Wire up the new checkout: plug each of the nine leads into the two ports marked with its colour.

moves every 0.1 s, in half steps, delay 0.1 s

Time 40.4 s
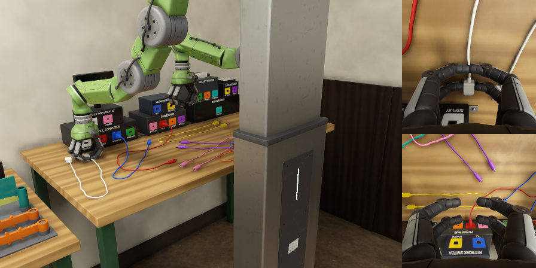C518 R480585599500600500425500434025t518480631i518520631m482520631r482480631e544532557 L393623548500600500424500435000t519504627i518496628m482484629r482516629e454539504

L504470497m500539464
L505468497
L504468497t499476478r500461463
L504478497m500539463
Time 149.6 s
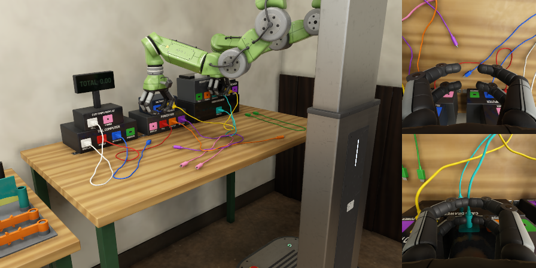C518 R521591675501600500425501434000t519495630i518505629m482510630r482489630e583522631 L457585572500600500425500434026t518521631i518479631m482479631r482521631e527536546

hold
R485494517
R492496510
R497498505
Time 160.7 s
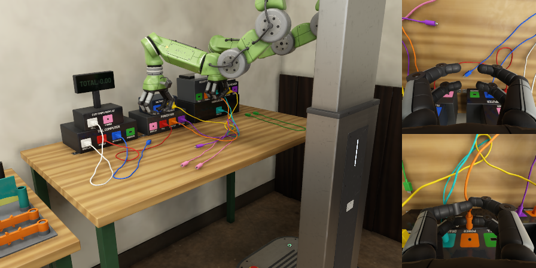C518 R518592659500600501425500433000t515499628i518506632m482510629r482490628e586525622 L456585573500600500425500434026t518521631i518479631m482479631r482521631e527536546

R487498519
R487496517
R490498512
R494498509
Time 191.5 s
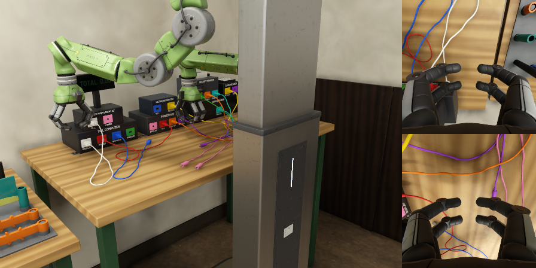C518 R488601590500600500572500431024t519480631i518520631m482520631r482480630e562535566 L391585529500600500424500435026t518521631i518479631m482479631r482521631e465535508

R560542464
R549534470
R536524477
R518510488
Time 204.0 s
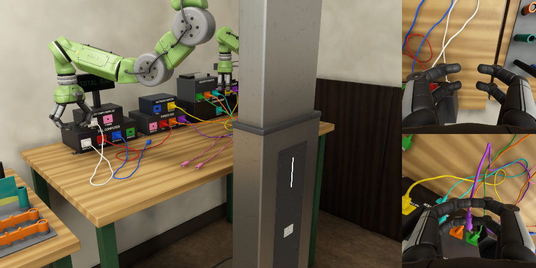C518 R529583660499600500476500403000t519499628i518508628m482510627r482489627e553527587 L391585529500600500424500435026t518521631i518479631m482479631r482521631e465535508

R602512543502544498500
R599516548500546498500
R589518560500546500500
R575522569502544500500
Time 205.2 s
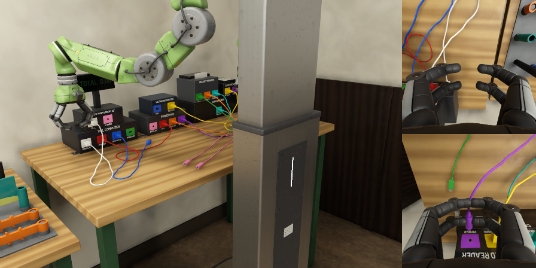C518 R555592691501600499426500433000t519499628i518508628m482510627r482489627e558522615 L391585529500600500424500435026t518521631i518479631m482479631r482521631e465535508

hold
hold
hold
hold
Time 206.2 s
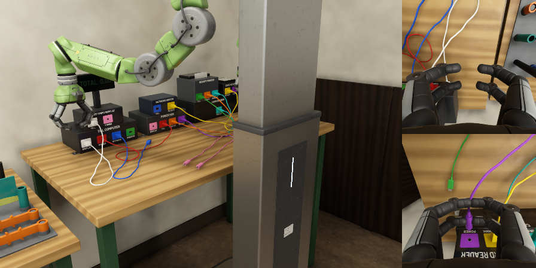C518 R555592691500600500426500433000t519499628i518508628m482510627r482489627e558522614 L391585529500600500424500435026t518521631i518479631m482479631r482521631e465535508

R481498518
R485498515
R490498512
R493498507
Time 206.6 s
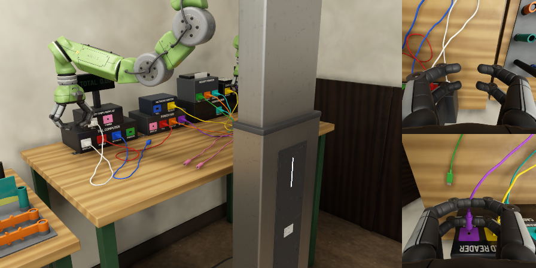C518 R551592695501600500426500433000t519499628i518508628m482510627r482489627e556520618 L391585529500600500424500435026t518521631i518479631m482479631r482521631e465535508

R495496503
R496496503
R496498503
R495496505
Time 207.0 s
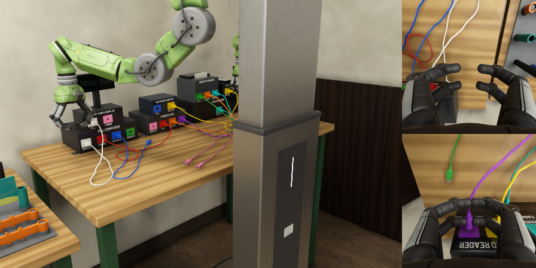C518 R550592696501600500426500433000t519499628i518508628m482510627r482489627e556519620 L391585529500600500424500435026t518521631i518479631m482479631r482521631e465535508

R491496508
R490494510
R490494510
R488492513r500535469
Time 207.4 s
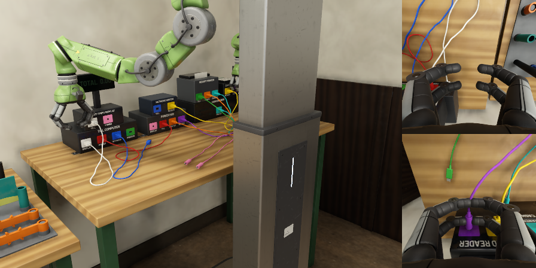C518 R549592697501600499426500433000t519499628i518508628m482510627r482489627e555518622 L392585529500600500424500435026t518521631i518479631m482479631r482521631e465535508

R487492515
R483492518
R484490520i500464465
R484490520
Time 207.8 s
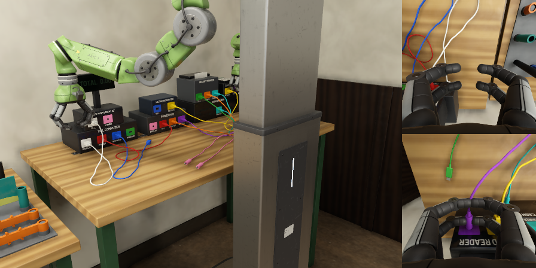C518 R548592698501600499426500433000t519499628i518508628m482510628r482489628e555517623 L392585529500600500424500435026t518521631i518479631m482479631r482521631e465535508

R485490515m500466468r500535468
R486490513
R491494508
R498496500
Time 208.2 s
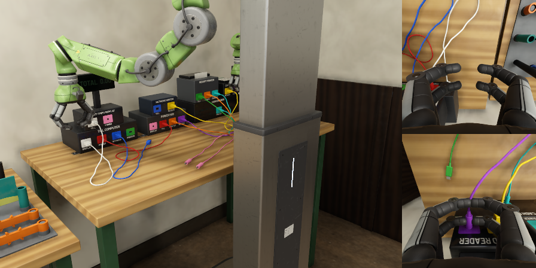C518 R548592698501600499426500433000t519499628i518508628m482510628r482489628e555517624 L392585529500600500424500435026t518521631i518479631m482479631r482521631e465535508

R498496500
hold
R496496501
hold
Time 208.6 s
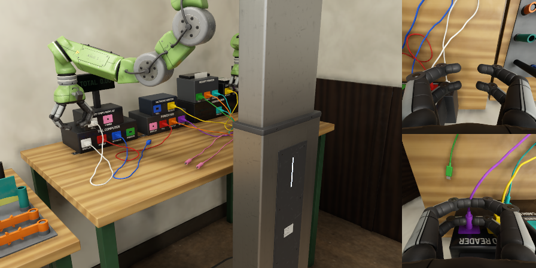C518 R548592698501600500426500433000t519499628i518508628m482510628r482489628e555518622 L391585529500600500424500435026t518521631i518479631m482479631r482521631e464535508

Ri500465465 L502500500r500499500
Rt500515485i500472477m500473479r500527479 L516508511500496500500t500497499i500505498m500505498r500494498
Rt500497497i500493494m500492495r500509495 L532514528500490500500t500499500i500501500m500501500r500499500
Rt500483502i500510501m500508502r500493502 L547512552500478500500t500496498i500507497m500507497r500493497
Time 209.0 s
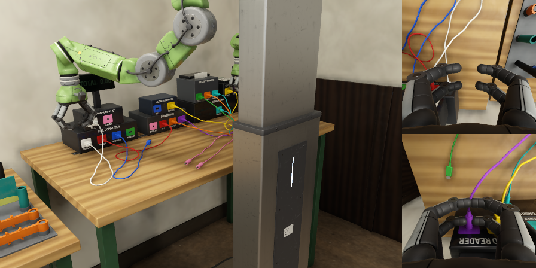C518 R548592698501600500426500433000t519498628i518507628m482510628r482489628e555518622 L394587531500600500425500433023t518520630i518481630m482481630r482519630e466535508

Rt500481503i500515502m500510502r500491502 L557506572500464500500t500500501i500499501m500499501r500502501
Rt499483503i500517503m500511503r500490502 L560500584500452500500
R500498498t499493501i500509502m500509503 L560498586502448500500t500502501r500504501
R501480494t499500500i500502501m500509503r500498501 L561498584502446500500
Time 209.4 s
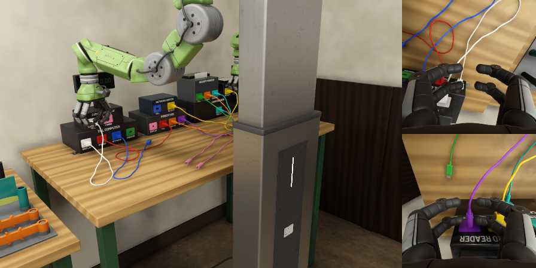C518 R548592699501600500426500433027t518478631i518521630m482517629r482480630e555517623 L405587547500600499447499415022t518519631i518481630m482481630r482519631e472535509

R507460486r500501500 L566500575502446500500m500499500
R530452478t501502500i500498500m500504501 L578508556502446500500
R555458469t501499500i500501500m500500499r500499500 L591516535504446497500
R576476460i500501500m500498499e530518466 L598524509504446497500
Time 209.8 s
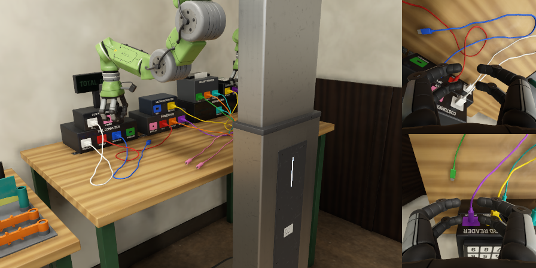C518 R552584696501600500426501433025t518479631i518521631m482524632r482480630e556517620 L421589561499600499484499401024t518520631i518481631m482480631r482520630e477532510

R585490457 L599530486502446500500
R581498457 L598536472502446500500
R570502464500502500500 L594536469502446500500
R546512475 L591536466502446498500
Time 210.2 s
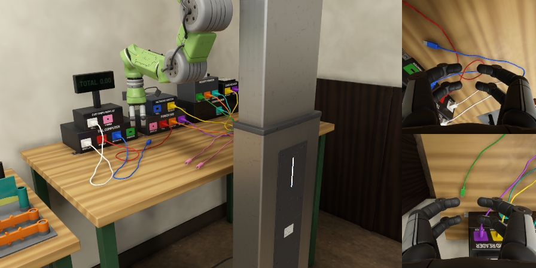C518 R569582688500600500426500433028t519478631i518522631m482522631r482478631e563521612 L442595559499600500524500403024t518520631i518481631m482480631r482520630e488532500

R523518483 L591536466500446498500
R509514492e501504496 L591536464500446498500e519496431
L590536462502446500500
L591534457502446500500
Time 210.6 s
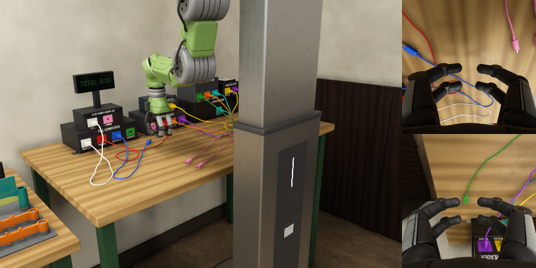C518 R574586685500600500425500434028t519478631i518522631m482522631r482478631e565523609 L462603552499600499560500420024t518520631i518481631m482480631r482520630e494530485

L591532455502446498500
L585528457502454498500
L575524458500464498500
L558518466500478498500
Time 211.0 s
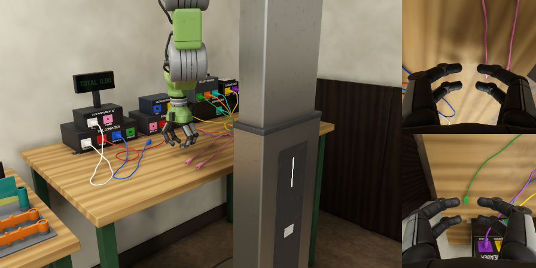C518 R574586685500600500425500434028t519478631i518522631m482522631r482478631e565523609 L480610544499600500584501446024t518520631i518481631m482480631r482520630e490527471

L542512473502488498500
L522506486
L507502495
L502500500500500498500
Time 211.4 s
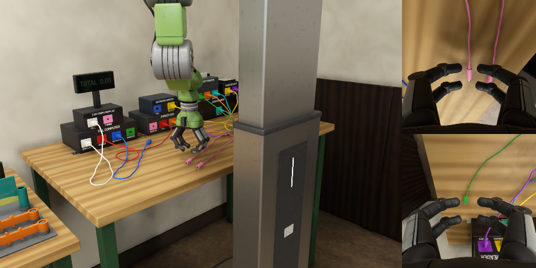C518 R574585685501600500425500434028t519478631i518522631m482522631r482478631e565523609 L488612539499600500588501453024t518520631i518481631m482480631r482520630e482525466

hold
Re500488500 L500502500e502492508
Re500486500 L502518502500498500500e500504508
L503536504500496500500t500497500i500502500m500503500r500497500
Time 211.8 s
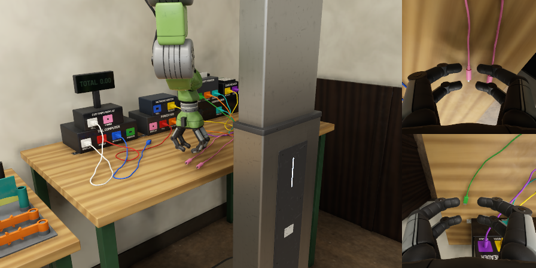C518 R574585685500600500425500434028t519478631i518522631m482522631r482478631e565522609 L488612540500600500589500454024t518520631i518481631m482480631r482520630e483524467

L502544502t500496498i500505498m500505498r500496498
L500538498t500489494i500516492m500515492r500485492
L499530496t500498499i500503499m500503499r500497499
L500518498t500493497i500511495m500511495r500489495
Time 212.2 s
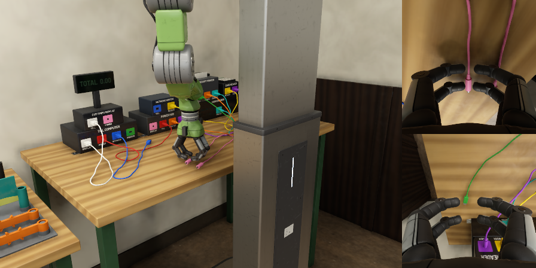C518 R574586685500600500425500434028t519478631i518522631m482522631r482478631e565521609 L488621540500600499589500455007t518513627i518489627m482489626r482512626e482528470

L501510496t500505503i500492504m500494505r500506505
L500506498t500504503m500493505r500506505
Lm500492505r500507505
Li500496502
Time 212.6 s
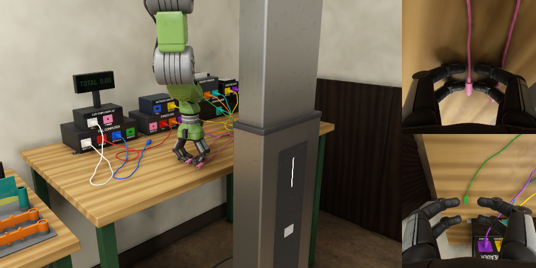C518 R574586685500600500425500434028t519478631i518522631m482522631r482478631e565521609 L488623540500600499589500455014t518515629i518485629m482485630r482515630e482529470

Lt500494501i500504501m500503501r500496501
Li500504501
Li500504500m500505500r500495500
Lt500497500i500505500m500505500r500495500
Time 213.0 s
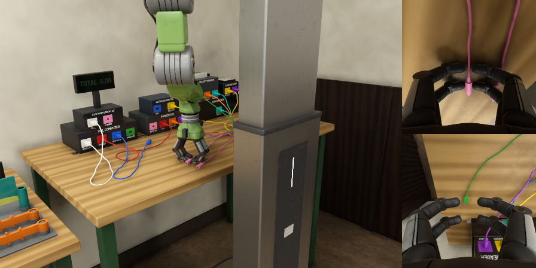C518 R574586685500600500425500434028t519478631i518522631m482522631r482478631e565521609 L488622540500600500589500455008t518511630i518487630m482486631r482513631e483529470

Lt500498500m500499500r500501500
Lt500498500i500504500m500499500r500501500
Lt500497500i500505500
hold
Lt500497500i500505500
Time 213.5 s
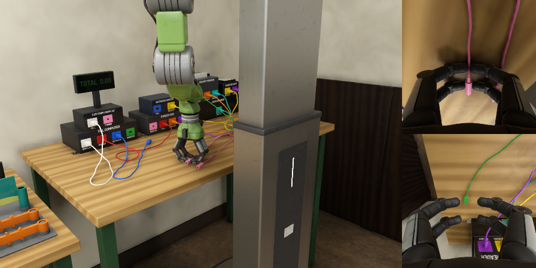C518 R574586685500600500425500434028t519478631i518522631m482522631r482478631e565521609 L488622540500600500589500455000t518508630i518491630m482486630r482513630e483529470

Lt500496500i500505500
Lt500501500i500501500
Lt500490493i500517489m500517490r500483490
Lt500480482i500530472m500531475r500469475
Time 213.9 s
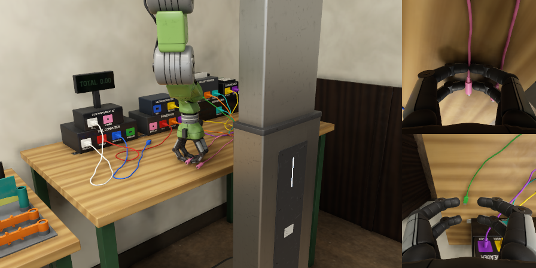C518 R574586685500600500425500434028t519478631i518522631m482522631r482478631e565521609 L488622540500600500589500455000t518507631i518492631m482486630r482513630e483528470

Lt500474475i500536460m500536463r500464463
L502498498t501475477i500534463m500536465r500465466
L502492498t501477479i500533466m500535468r500465468
L500486498i500533465
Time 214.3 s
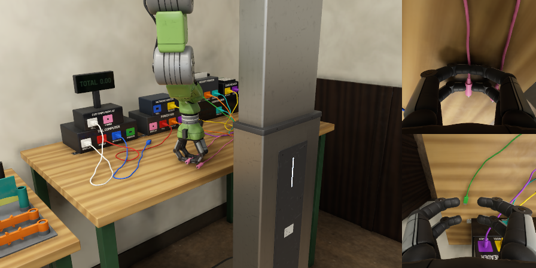C518 R574586685500600500425500434028t519478631i518522631m482522631r482478631e565521609 L488623540500600500589500455000t518504628i518495628m482489627r482510627e482529470

L500476498
L500470498
L500468498
L500474498
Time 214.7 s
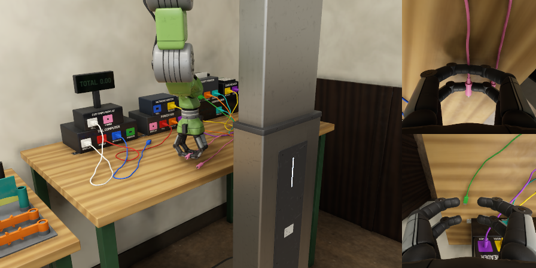C518 R574586685500600500425500434028t519478631i518522631m482522631r482478631e565521609 L488617540500600500589500455000t517503628i518495628m482489628r482510628e482527469

hold
hold
hold
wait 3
L499500496
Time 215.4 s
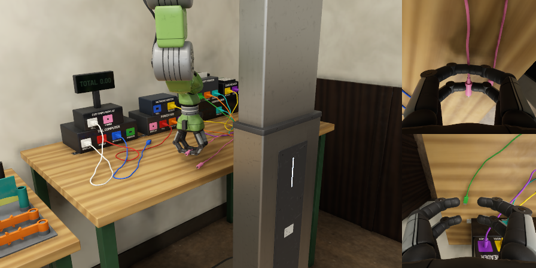C518 R574586685500600500425500434028t519478631i518522631m482522631r482478631e565521609 L488615540500600500589500455000t517503629i518495628m482489628r482510628e482526468

hold
L499500496
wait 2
L491488516500504500500
L483476536500514500500
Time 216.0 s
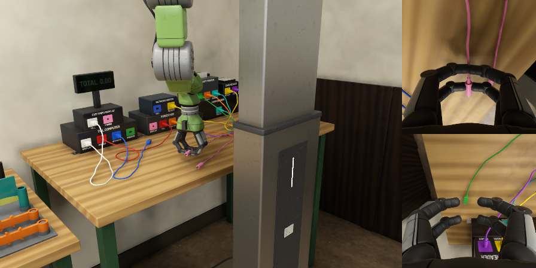C518 R574586685500600500425500434028t519478631i518522631m482522631r482478631e565521609 L488615540500600499589500455000t517503629i518495628m482489628r482510628e482526468

L474472556500538500500
L469474571500558500500
L465480578500570500500
L464488576500576500500
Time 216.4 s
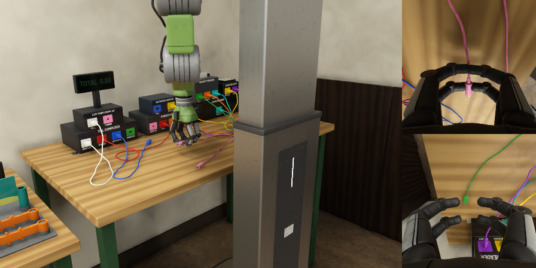C518 R574585685500600500425500434028t519478631i518522631m482522631r482478631e565521609 L482609553500600499571499429000t517503629i518495628m482489628r482510628e486529477

L464496576500580500500
L466500574500580500500
L464500574500580500500
L466502574502578500500
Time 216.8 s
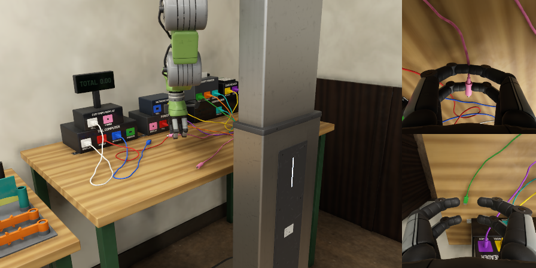C518 R574586686500600500425500434028t519478631i518522631m482522631r482478631e565521609 L474609570501600499520499402000t517503629i518495628m482489628r482510628e487534493

L466504574502578500500
L464504574502578502500
L461506573502580502500
L463512573502578500500
